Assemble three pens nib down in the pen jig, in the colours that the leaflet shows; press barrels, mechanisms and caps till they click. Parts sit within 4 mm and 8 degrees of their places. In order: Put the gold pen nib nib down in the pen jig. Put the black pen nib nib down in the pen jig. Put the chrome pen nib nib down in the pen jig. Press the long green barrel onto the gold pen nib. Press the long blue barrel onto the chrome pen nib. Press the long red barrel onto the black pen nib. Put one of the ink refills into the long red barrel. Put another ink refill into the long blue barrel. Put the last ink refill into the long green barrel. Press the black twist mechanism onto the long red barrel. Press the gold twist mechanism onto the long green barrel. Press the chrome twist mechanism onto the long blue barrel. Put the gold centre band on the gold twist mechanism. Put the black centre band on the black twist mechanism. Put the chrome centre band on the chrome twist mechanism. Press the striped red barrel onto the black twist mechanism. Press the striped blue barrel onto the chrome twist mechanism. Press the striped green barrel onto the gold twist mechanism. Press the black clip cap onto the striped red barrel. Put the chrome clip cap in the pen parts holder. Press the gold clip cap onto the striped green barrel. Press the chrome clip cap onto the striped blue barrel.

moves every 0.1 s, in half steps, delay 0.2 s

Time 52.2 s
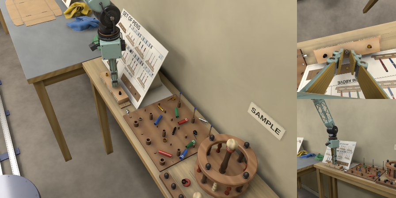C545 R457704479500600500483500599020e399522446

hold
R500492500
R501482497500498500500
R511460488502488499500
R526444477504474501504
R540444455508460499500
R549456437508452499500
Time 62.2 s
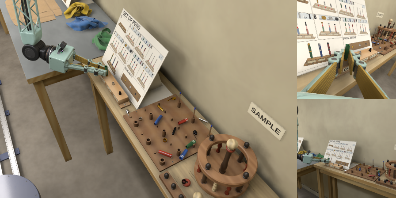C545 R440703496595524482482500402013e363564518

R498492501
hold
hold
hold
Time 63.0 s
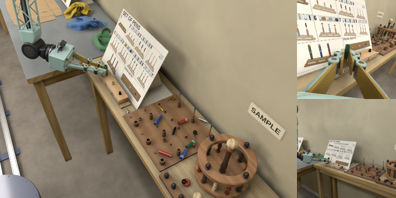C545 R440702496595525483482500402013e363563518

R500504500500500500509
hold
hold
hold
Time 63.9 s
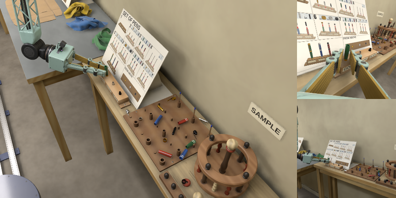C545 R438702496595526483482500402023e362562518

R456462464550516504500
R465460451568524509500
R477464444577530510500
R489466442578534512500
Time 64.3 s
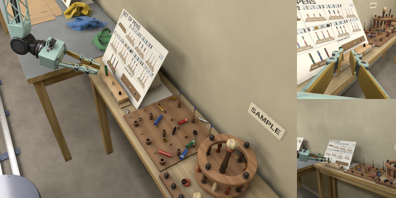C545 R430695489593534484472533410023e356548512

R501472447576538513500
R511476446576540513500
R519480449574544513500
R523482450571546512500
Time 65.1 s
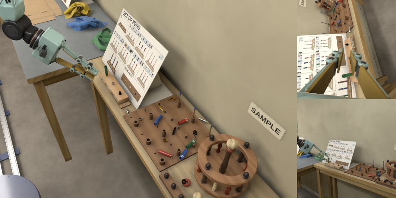C545 R435685468577563487438578513023e366514474

R545494458562556515500
R550494460560558516500
R552498460558562516500
R555500463556564515500
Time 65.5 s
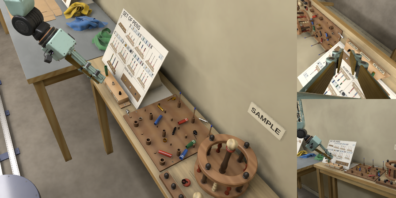C545 R444684459565575489450553569023e372505453

R557502462552566516500
R558504464548566518500
R555506469543562515500
R550506473536556513500
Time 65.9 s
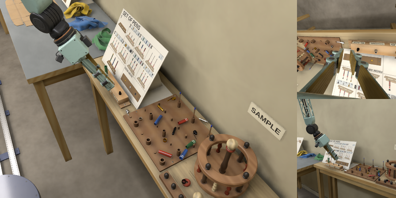C545 R456685450551586491489516598023e378501437

R541504478528546510500
R534502482521538508500
R529502486517532507500
R528504489515530508500
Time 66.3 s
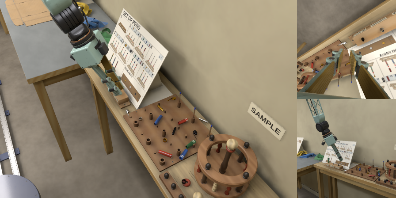C545 R465686445541591494526494597023e385503429

R528504489513528506500
R524504490512526504500
R524502490512526504500
R526504489511528507500
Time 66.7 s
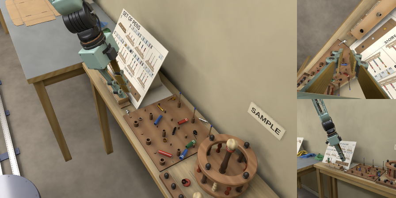C545 R471687443535594496546487588023e389504425

R526506489511528509500
R530508488513532508500
R534508487513538508500
R539510485514546510500
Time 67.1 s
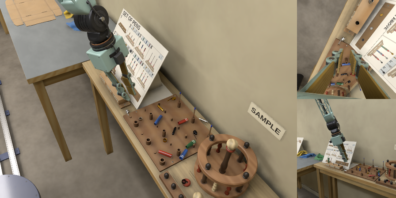C545 R476688441529596497565483574023e393507422

R551516481518558515500
R563520479520570516500
R570526477519578519500
R570528481515580520500
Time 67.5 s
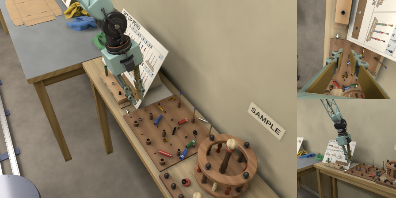C545 R487691437517599499591485538023e403515418

R570530483511580522500
R566534484509578520500
R558534489506568517500
R546530491503554514500
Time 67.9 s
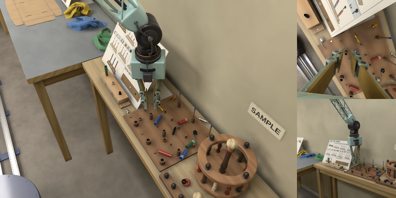C545 R502697433500600502598501479023e419530414

R532522496501538508500
R520516497499522503500
R508506499500510500500
hold
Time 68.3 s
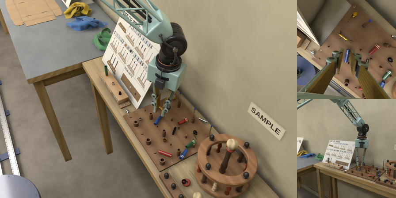C545 R509702432492600504586509451023e428542412

hold
hold
R497516499
R497530499
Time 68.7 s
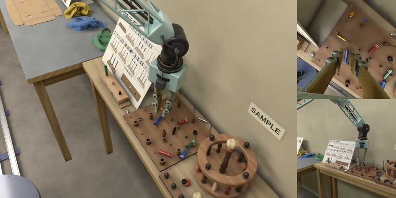C545 R509703432492600504586509449023e428542412

R500538500
R501532502
R500522500
R498514501499500498500
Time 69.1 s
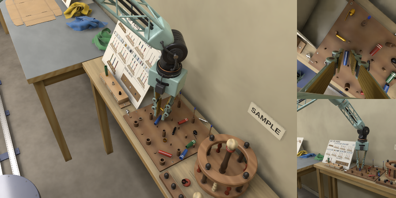C545 R509709432492600504586509450023e430545412

hold
hold
hold
R500500500500500500477
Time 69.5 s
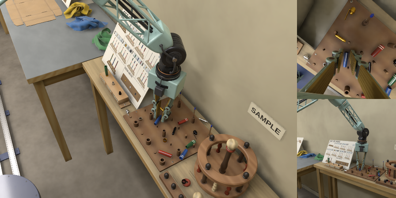C545 R509711432493600504586508449023e430546413

hold
hold
hold
hold
hold
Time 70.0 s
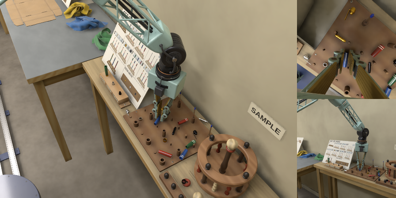C545 R509711432493600504586508449013e430546413

R500492500
R500480500
R500460500
R496444501504500499500
R477434514519498494500
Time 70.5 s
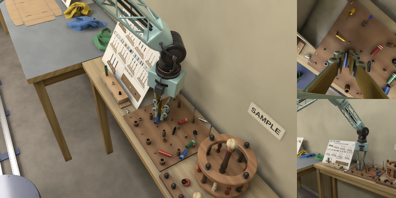C545 R509707432493600504586508449013e429543412

R456430525534496489500
R445438531542496486500
R442454530542496488500
R446470527539498489500
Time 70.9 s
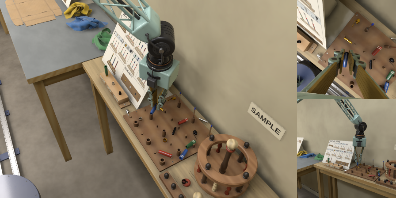C545 R501693437502598522588509453013e418527406

R447476526537498490500
R447480526535496491500
R447484526533496491500
R448486528532496489500
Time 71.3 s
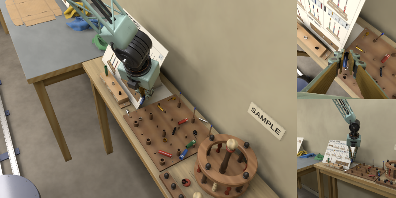C545 R490688442510589544590511457013e410518398

R444488529534496489500
R443492532535496486500
R439494533539498485500
R437496538540498482500
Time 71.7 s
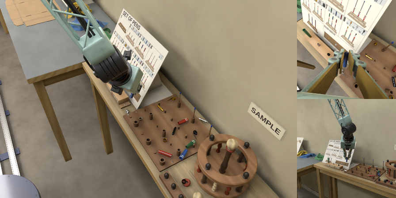C545 R478685448517576563592511461013e409516393

R435498540544496481500
R436502542544496481500
R441508543546498480500
R444512546547498478500
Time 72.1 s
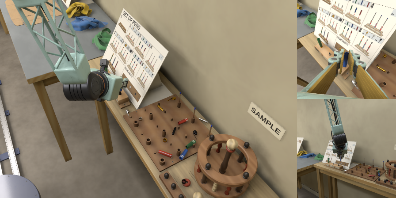C545 R464684457526554580593508464013e416524389

R456516544544498479500
R468518542542498480500
R472520541538498481500
R482526542538500481500
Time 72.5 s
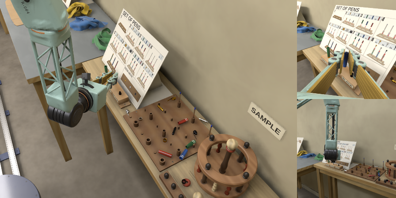C545 R455687466532526591594503466013e433547389

R492532540536502482500
R499530530527502487500
R498524513
R498514501
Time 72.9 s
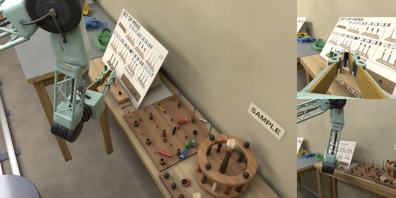C545 R453692474534502594594500466013e446574396

hold
hold
hold
R500508500
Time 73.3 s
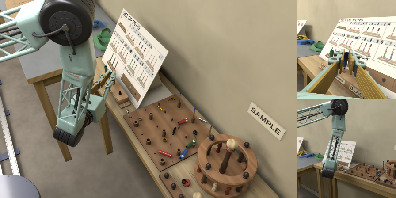C545 R452694474535500594594500465013e448578396

R500514500498500501500
R502514499
R500508500
R500504500
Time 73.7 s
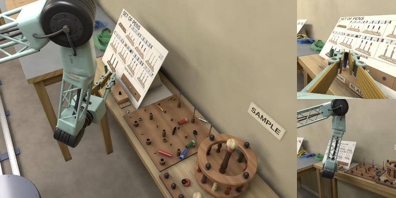C545 R453696474534501594594500466013e448580396

hold
hold
R500504500
R500506500
R500508500
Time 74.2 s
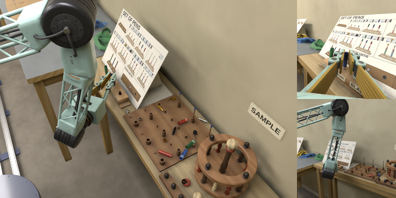C545 R453697474535501594594500465013e449580397

R500508500
R500510500
R500512500
hold
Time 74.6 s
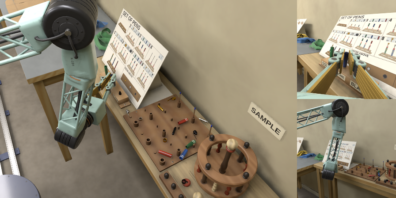C545 R453697474535500594594500465013e449582397

R500510500
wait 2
R501506502
R500500500
R500496500
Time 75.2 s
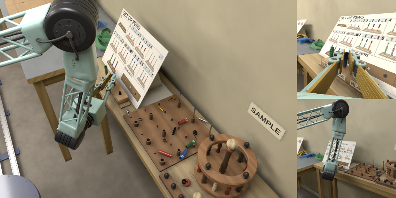C545 R453698474535499594594500465013e449583397

R500492500
R500492500
hold
hold
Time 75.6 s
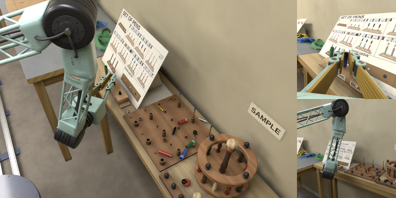C545 R453697474535501594594500465013e449580397

R500502500
R500506500
R500506500
R500504500500500500510
